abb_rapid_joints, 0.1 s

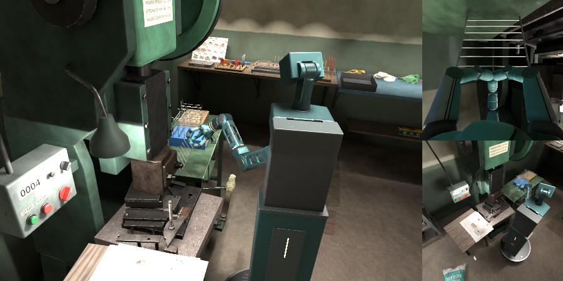R joints -38 44 85 24 -84 -113, 439 491 948, -39 78 -48, -88 -17 44, 0, tips 0 -7 136, 7 4 136, -8 5 136. Torso joints 545. Base. Camera -1004 191 1754, 87 11 -47, 13 -99 3
MoveAbsJ [-37.6,43.6,84.6,23.7,-83.9,-112.7], vmax, fine, tool0;
g_MoveTo 0.0;
Set_thumb [0.0,-7.2,136.3];
Set_index [7.0,4.0,136.3];
Set_middle [-8.3,4.8,136.3];
Set_torso [545.3];
Set_base [0.0,0.0,0.0];

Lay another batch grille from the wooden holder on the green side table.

MoveAbsJ [-37.0,44.5,85.5,17.1,-89.6,-117.2], vmax, fine, tool0;
Set_thumb [0.0,-3.3,133.3];
Set_index [1.0,1.0,132.3];
Set_middle [-1.3,0.8,132.4];
Set_base [-0.2,0.0,0.0];
